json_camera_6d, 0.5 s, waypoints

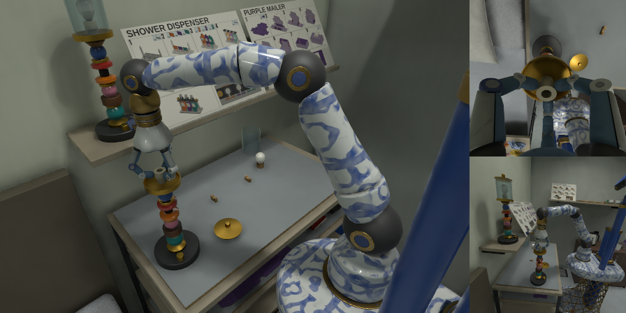R -185 47 751, 6 84 54, 96 -20 22, 29, tips 0 -25 132, 18 11 133, -18 12 133. Base. Camera 734, -5 -84 -54
{"arm": {"position": [-0.185, 0.047, 0.751], "rotation": [-0.291, -0.504, 0.813, 0.955, -0.203, 0.216], "gripper": 0.029, "thumb": [0.000, -0.025, 0.132], "index": [0.018, 0.011, 0.133], "middle": [-0.018, 0.012, 0.133]}, "base": [0.000, 0.000, 0.000]}

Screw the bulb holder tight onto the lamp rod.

{"arm": {"position": [-0.185, 0.047, 0.751], "rotation": [-0.291, -0.504, 0.813, 0.955, -0.202, 0.217], "gripper": 0.036, "thumb": [0.000, -0.027, 0.133], "index": [0.022, 0.013, 0.132], "middle": [-0.022, 0.013, 0.132]}, "base": [0.000, 0.000, 0.000]}
